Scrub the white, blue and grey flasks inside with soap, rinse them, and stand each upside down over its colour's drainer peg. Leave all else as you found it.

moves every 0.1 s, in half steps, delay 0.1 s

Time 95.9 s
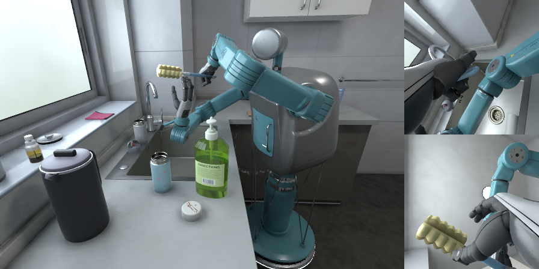C523 R472531458475413543562451438069t515505624i521589625m505589626e500577519 L502543488508600503574496433000t565404579i522453563m505453559e527514400

R514500455536476473500t500505500i500495500m500495500 L444444453533476468500
R519500449542472472500t500505500i500495500m500495500 L440446448538474465500
R521502449545470469500t500504500i500495500m500495500 L443454445539472462500
R523500448547470468500t500504500i500495500m500495500 L447462444539472460500
R521498449548470470500t500504500i500495500m500495500 L452468445541472460500
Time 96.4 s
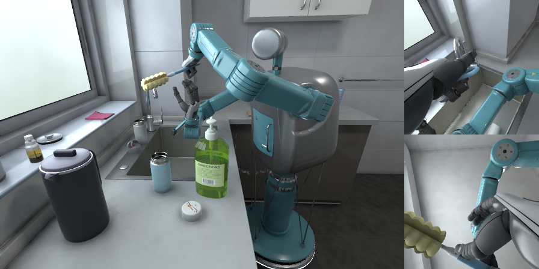C523 R475532445449414506564457437052t515513624i521580625m505581626e498578530 L489529477532588536585490448000t565404579i522453563m505453559e527519391

R522498450546470471500t500504500i500495500m500495500e483464538 L454474446541470460500
R522498450545468469500t500504500i500495500m500495500 L458480445539470460500
R522498452548468470500t500504500i500495500m500495500 L461482449539472460500
R521498455548468470500t500504500i500495500m500494500 L463484450541472460500
R521498455546468471500t500504500i500495500m500494500 L467488449539472460500m501498496e515536465
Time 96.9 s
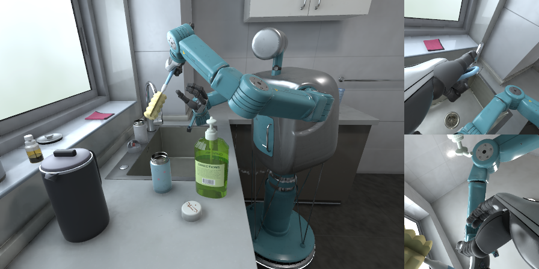C523 R480533431433436462570463439040t515518624i521573625m505574626e495570539 L479522465544557570590475464000t565404579i522453563m505453559e528529383

R521498455545468469500t500504500i500495500m500494500 L473490447538472458500e519532462
R521498457545468469500t500504500i500495500m500494500 L478494450538472458500e520532461
R524498458545468469500t500504500i500495500m500494500 L481498453538474456500
R524498458547470468500t500504500i500495500m500494500 L483500453537476454500
R524500458547472468500t500504500i500495500m500494500 L485504452537478453500
